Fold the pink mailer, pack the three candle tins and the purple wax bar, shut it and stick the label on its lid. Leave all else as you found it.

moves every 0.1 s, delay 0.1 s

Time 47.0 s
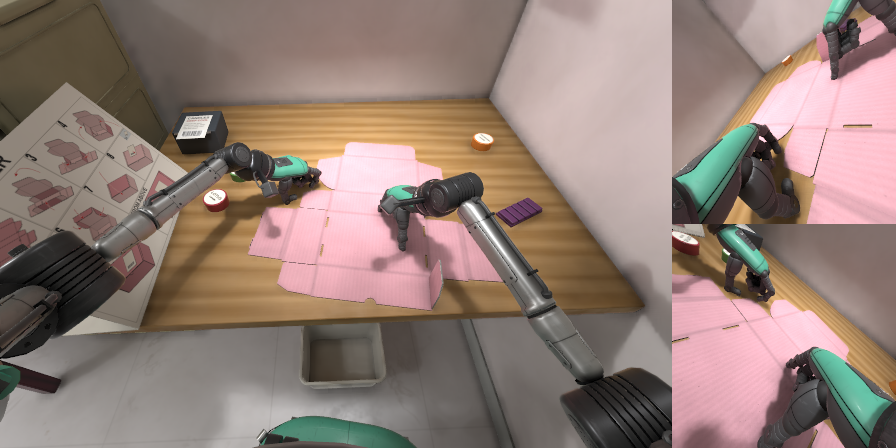C550 R531631355489599499470498596072t515486622i515603625m506544574r490540566l479539560e576595256 L479635383515598513422520441023t516479606i516426608m506457574r490460566l479461560e420578290 E508545

R501509500t500503501i499504498 Lt501503502
L501507499
L502504499
Rt500504501i500501500 L505502499t501504502
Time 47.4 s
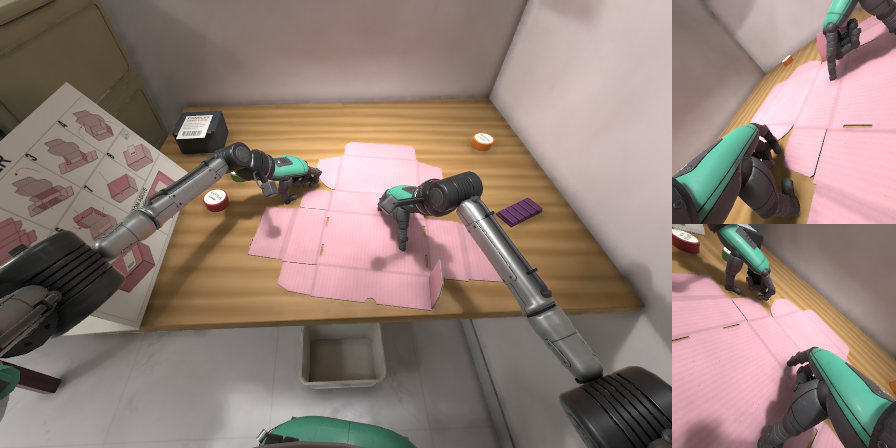C550 R531631354490599498470499596074t515486622i515606623m506544574r490540566l479539560e576595256 L479635383515598513422520441023t516479606i516426608m506457574r490460566l479461560e420578290 E508545

L510501498
Rt500505502 L514501497
Rt500506502i500499500 L511500498
Rt500506502 L506496499t501500500
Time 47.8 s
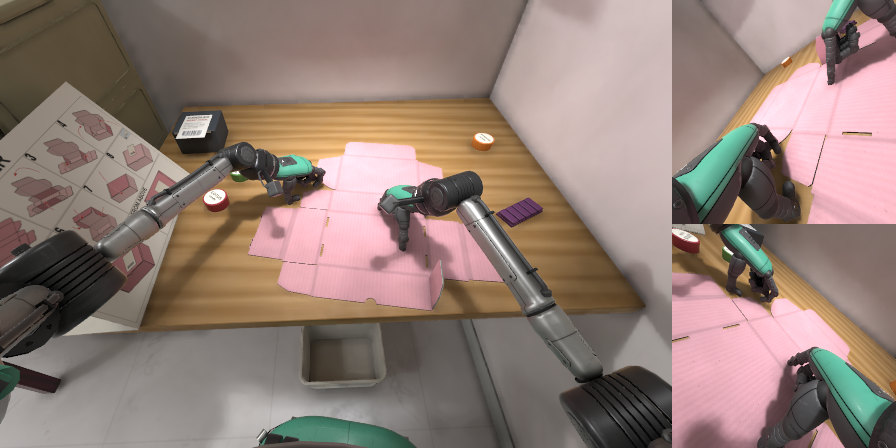C551 R531631354490599498470499596075t515485622i515608623m506544574r490540566l479539560e576595256 L483634382515598512422520441027t516483607i516426608m506457574r490460566l479461560e421578290 E508545

Rt500507502i500498501 L505491499
L506484499t503498499e493493502
Ri501497501 L510479499
Rt500508503 L515477498t504497498
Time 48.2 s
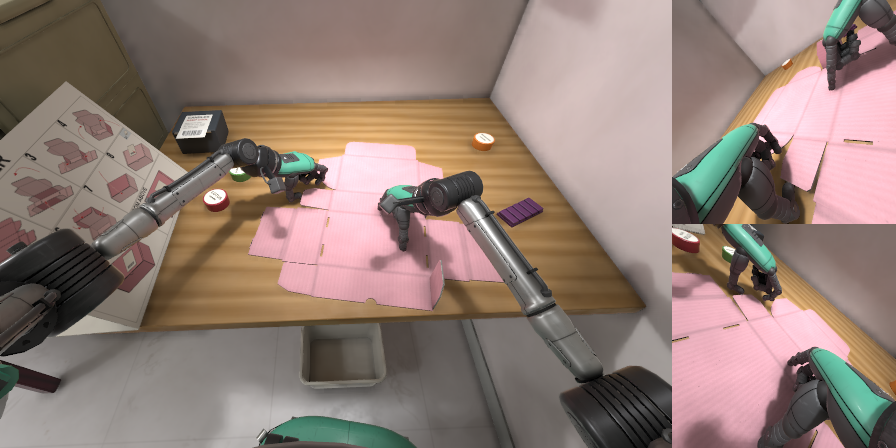C551 R531631354490599498470499596075t515485622i515608623m506544574r490540566l479539560e576595256 L484630382515598513421520441027t515484608i516426608m506457574r490460566l479461560e420576290 E508545

Ri501496501 L522476497
Rt501509503 L529478496t505496498
L536485495t504497499
Rt501509503i501494502 L539493495
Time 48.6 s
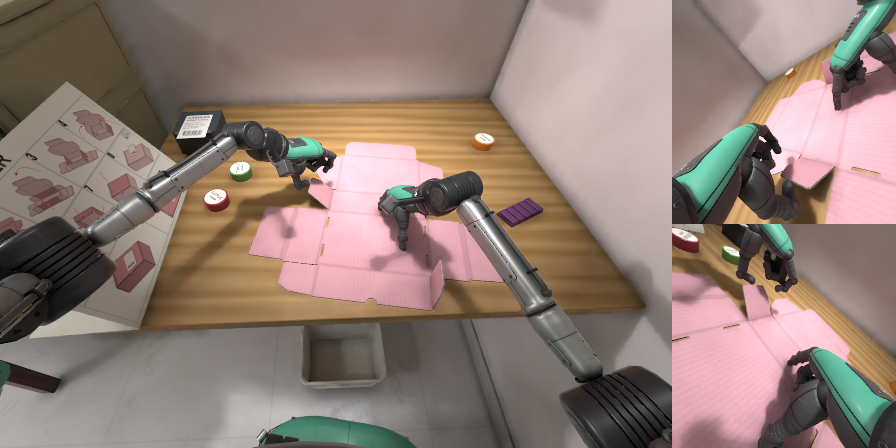C551 R531631354490599498471499596074t515486622i515607623m506544574r490540566l479539560e576595256 L491620381516598513421520441025t517481606i516426608m506457574r490460566l479461560e419574292 E508545

Rt500509503i500492503 L538505495
Ri500491503 L535515496
Ri500490503 L530523496t499502501
Rt500510503i500489503 L527524497
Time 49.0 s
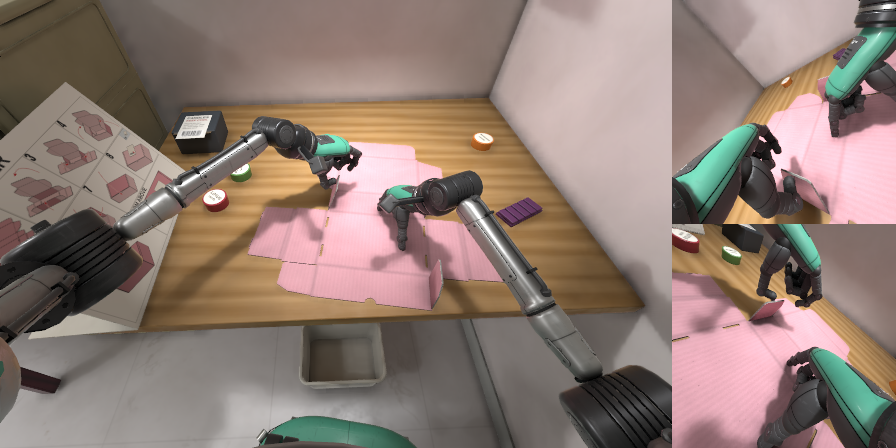C551 R531631354490599498470499596073t516487623i516606624m506544574r490540566l479539560e576595256 L505620379515598512421519441023t520479605i516426608m506457574r490460566l479461560e427574295 E508545

Ri500489503 L522526497t500502501
Rt499511503i500488503 L518526498
Ri500488503 L511519499t500501501
Rt499511503 L504510500
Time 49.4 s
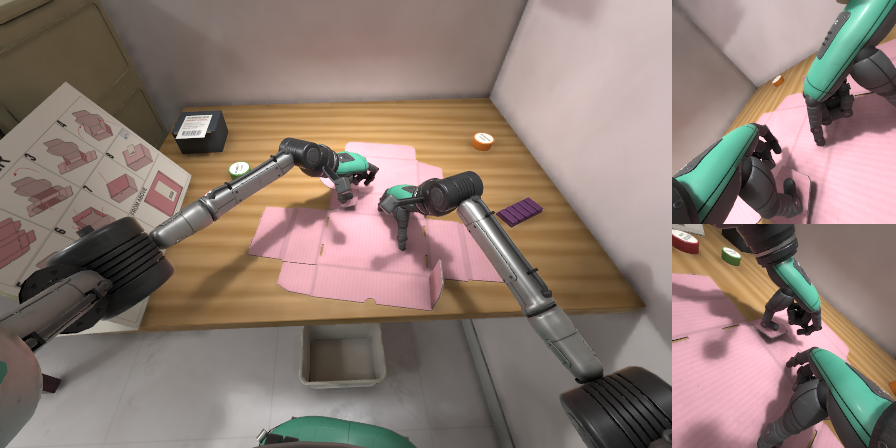C551 R531631354490599498470498596072t516486623i516604624m506544574r490540566l479539560e576595256 L515630378516598512421520441025t519481606i516426608m506457574r490460566l479461560e435578294 E508545

Ri500488502 L501504501
Rt499511503i500489502 Lt499501500
Rt500511503
L499502501
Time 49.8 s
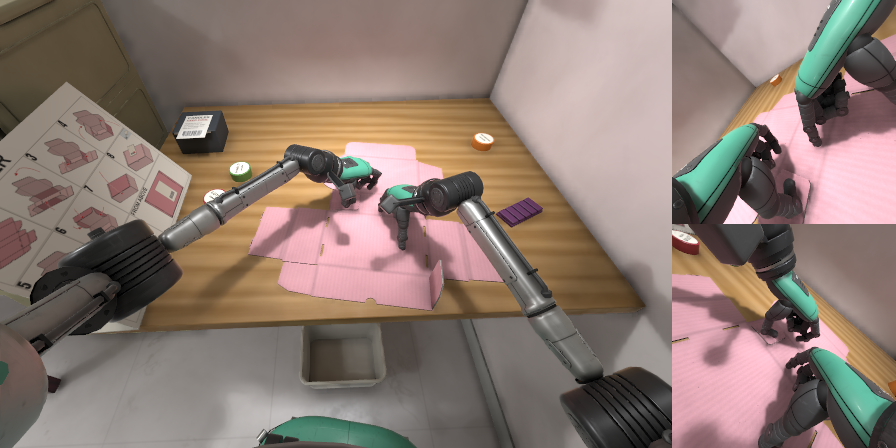C551 R531631355490599499470498596069t515488623i515601625m506544574r490540566l479539560e576595256 L516632378516598513421520441025t518481606i516426608m506457574r490460566l479461560e437578294 E508545

L495492502
R501508498 L491481502t500500501
R501496494 L490473503t501500500
R500484488500500500500 L489471502t501500500e484489503
